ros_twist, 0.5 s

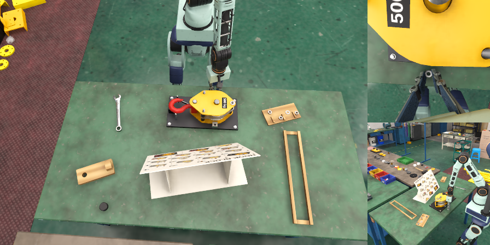R 322 105 21, 0 0 -100, 33 -94 0, 20. Base. Camera 1033 16 1096, -44 -5 -90, -7 100 -2

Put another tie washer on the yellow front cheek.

twist: {linear: {x: 0.000, y: 0.001, z: 0.039}, angular: {x: 0.00, y: 0.00, z: 0.00}}
gripper: {position: 0.012}
cmd_vel: {linear: {x: 0.000, y: 0.000}, angular: {z: 0.000}}
